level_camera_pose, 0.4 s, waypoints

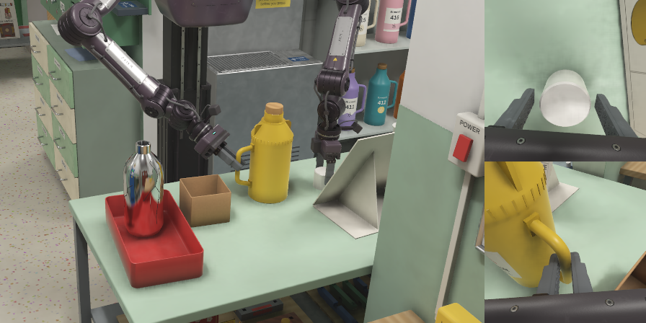R 34 812 1681, 79 54 -29, -35 0 -94, 13. L 288 885 1795, 0 100 0, 19 0 -98, 78. Base. Camera 924, 2 43 90, 100 -5 0
R508703670579554471465500406013 L572721699500600500519500402078 B500500500

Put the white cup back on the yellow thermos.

R509703670579554470465500406000 L572726699500600500519500402078
